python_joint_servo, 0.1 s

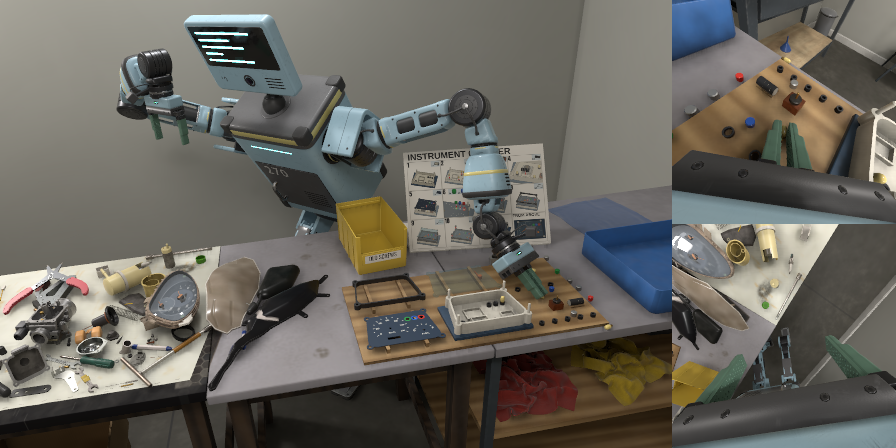R joints 148 40 -71 108 -57 115 -100, 393 -179 376, 0 0 -100, 0 -100 0, 110. L joints 68 121 -106 105 -8 -34 -25, 123 815 23, 22 75 -62, 96 -27 0, 9. Torso joints 328. Base. Camera 1243 1065 792, -70 -55 -46, -59 81 -7
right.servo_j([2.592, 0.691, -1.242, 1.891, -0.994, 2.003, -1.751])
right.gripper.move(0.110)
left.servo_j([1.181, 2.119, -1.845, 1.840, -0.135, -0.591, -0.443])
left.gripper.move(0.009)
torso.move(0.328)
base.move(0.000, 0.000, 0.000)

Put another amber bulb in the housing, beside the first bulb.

right.servo_j([2.591, 0.693, -1.242, 1.891, -0.994, 2.003, -1.752])
left.servo_j([1.156, 2.148, -1.809, 1.853, -0.110, -0.557, -0.455])
left.gripper.move(0.006)
